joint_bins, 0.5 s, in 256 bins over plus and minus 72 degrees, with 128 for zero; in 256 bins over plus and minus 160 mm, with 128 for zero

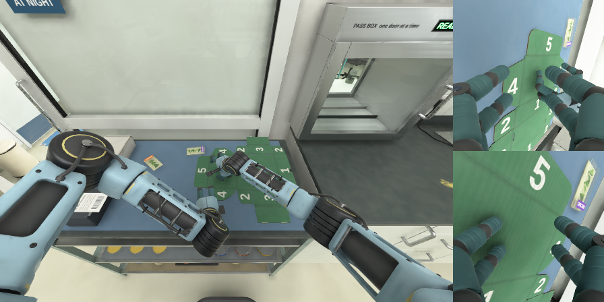R joints 48 6 -63 60 32 -46 19, 631 38 925, 55 34 -76, 65 40 65, 55, tips 19 -36 131, 19 36 131, -19 36 131, -19 -36 131. L joints 89 13 -129 119 27 -92 -44, 438 71 980, 76 15 -63, 61 13 78, 37, tips 19 25 131, 19 -28 131, -19 -27 131, -19 28 131. Torso joints 827. Base. Head 0 45. Camera 134 1 1530, 71 0 -71, 0 -100 0

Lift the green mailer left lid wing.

128 128 128 128 128 128 128 158 128 128 128 128 128 128 128 128 128 128 127 128 110 128 130 110 106 138 116 24 128 119 128 128 137 128 128 137 128 128 119 128 127 128 128 128 128 128
